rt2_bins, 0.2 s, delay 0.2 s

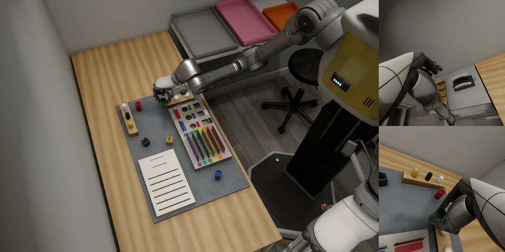R 505 -569 107, 4 -3 -100, 69 -72 5, 12, tips 15 30 134, 16 68 136, 7 48 74, -11 44 66. L 647 222 557, 0 0 -100, -100 0 0, 104, tips 9 10 133, 25 -112 135, 7 -113 135, -11 -113 131. Base. Camera 920 198 1156, -34 -46 -82, -81 59 0

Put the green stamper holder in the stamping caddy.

0 108 143 129 127 128 129 255 128 128 128 128 128 128 128 128 127 128 128 127 128 128 128 128 128 128 0 128 128 128 128 128 128 128 128 128 128 128 128 128 128 128
